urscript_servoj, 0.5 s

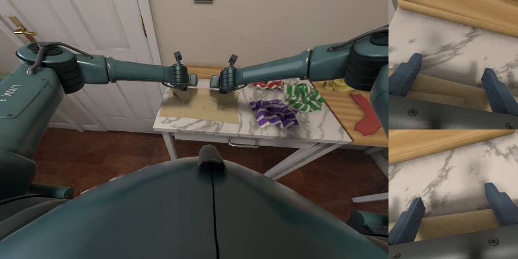R joints 99 14 -125 81 -135 47 -82, 659 -68 900, 76 2 -65, 2 -100 -2, 81. L joints 89 24 -109 84 -143 55 -93, 659 99 903, 77 -1 -64, 0 -100 2, 81. Torso joints 372. Base. Head 6 54. Camera 101 7 1290, 58 6 -81, 10 -100 0
servoj([1.7267, 0.2456, -2.1855, 1.4118, -2.3625, 0.8270, -1.4286]) # right
rq_move(68) # right
servoj([1.5500, 0.4133, -1.8970, 1.4619, -2.4951, 0.9540, -1.6179]) # left
rq_move(68) # left
set_torso([0.372])
set_base([0.000, 0.000, 0.0000])
set_head([0.0984, 0.9505])

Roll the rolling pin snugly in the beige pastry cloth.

servoj([1.7172, 0.2513, -2.1876, 1.4320, -2.3873, 0.8398, -1.4017]) # right
servoj([1.5384, 0.4189, -1.9010, 1.4822, -2.5196, 0.9624, -1.5948]) # left
set_head([0.0987, 0.9489])
